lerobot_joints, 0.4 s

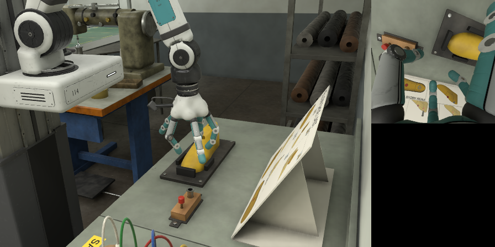R joints -8 25 133 2 19 -42, 441 58 135, 5 2 -100, 66 75 4, 68, tips 0 -42 146, 112 -36 129, 25 34 147, -25 34 146, -111 -36 131. Torso joints 780. Camera 729 -790 568, -31 87 -38, 94 33 -4
{"j1.pos": -8.1, "j2.pos": 25.4, "j3.pos": 133.0, "j4.pos": 2.2, "j5.pos": 18.7, "j6.pos": -42.5, "grip.pos": 43, "thumb_x.pos": 0.0, "thumb_y.pos": -41.9, "thumb_z.pos": 146.4, "index_x.pos": 112.1, "index_y.pos": -36.2, "index_z.pos": 129.4, "middle_x.pos": 25.0, "middle_y.pos": 33.8, "middle_z.pos": 146.5, "ring_x.pos": -24.6, "ring_y.pos": 33.6, "ring_z.pos": 146.1, "little_x.pos": -111.4, "little_y.pos": -36.1, "little_z.pos": 130.6, "t1.pos": 779.5}

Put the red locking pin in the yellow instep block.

{"j1.pos": 6.5, "j2.pos": 27.7, "j3.pos": 129.8, "j4.pos": 2.4, "j5.pos": 21.9, "j6.pos": -85.6, "grip.pos": 43, "thumb_x.pos": 0.0, "thumb_y.pos": -41.8, "thumb_z.pos": 146.4, "index_x.pos": 111.6, "index_y.pos": -36.0, "index_z.pos": 129.9, "middle_x.pos": 24.8, "middle_y.pos": 33.9, "middle_z.pos": 146.4, "ring_x.pos": -24.8, "ring_y.pos": 33.4, "ring_z.pos": 146.1, "little_x.pos": -113.5, "little_y.pos": -36.9, "little_z.pos": 128.4, "t1.pos": 779.4}
